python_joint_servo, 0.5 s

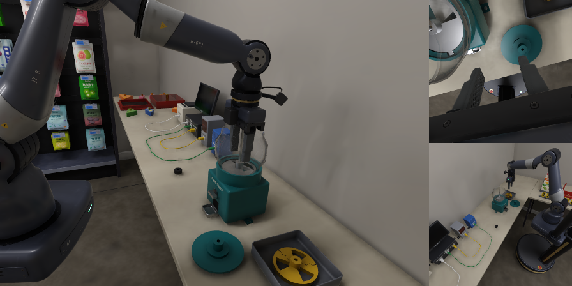R joints -7 37 68 1 75 -11, 566 70 266, 0 2 -100, 32 -95 -2, 50. Torso joints 590. Camera 439 -480 518, 10 92 -39, 99 -9 5
arm.servo_j([-0.128, 0.638, 1.193, 0.018, 1.310, -0.199])
arm.gripper.move(0.050)
torso.move(0.590)

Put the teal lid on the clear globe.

arm.servo_j([-0.039, 0.690, 1.466, 0.009, 0.989, -0.480])
